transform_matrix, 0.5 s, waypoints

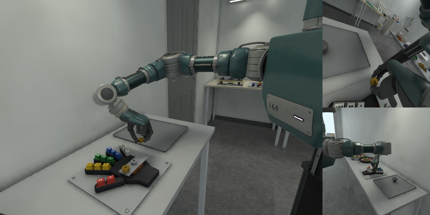R 483 -203 92, -3 -1 -100, -98 -20 3, 17, tips 14 30 124, 25 62 126, 6 61 125, -10 43 56, -22 42 51. Base. Camera 385 355 407, 2 -95 -31, -100 -1 -3
matrix: 0.197 -0.980 -0.034 0.483 -0.980 -0.197 -0.008 -0.203 0.001 0.035 -0.999 0.092; gripper: 0.017; thumb: 0.014 0.030 0.124; index: 0.025 0.062 0.126; middle: 0.006 0.061 0.125; ring: -0.010 0.043 0.056; little: -0.022 0.042 0.051
base: 0.000 0.000 0.000

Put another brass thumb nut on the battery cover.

matrix: 0.486 -0.873 -0.034 0.475 -0.874 -0.486 -0.019 -0.144 0.001 0.039 -0.999 0.084; gripper: 0.002; thumb: 0.016 0.045 0.120; index: 0.023 0.054 0.123; middle: 0.006 0.055 0.122; ring: -0.010 0.043 0.055; little: -0.021 0.041 0.051
